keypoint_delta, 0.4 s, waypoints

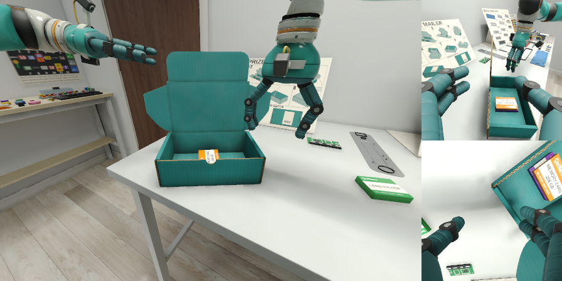R 136 120 300, -1 100 1, -86 -1 50, 76, tips 0 -47 146, 12 46 146, -12 46 147. L -150 -12 399, 98 21 5, 6 -1 -100, 62, tips 0 40 146, 12 -39 146, -12 -39 146. Base. Head -3 27. Camera 251, 0 45 89, 100 0 0

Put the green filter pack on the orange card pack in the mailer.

R598502478476500466525500532t500500500i500500500m500500500 L501499500500503494501503503i500500500m500500500 B500500500 E498498
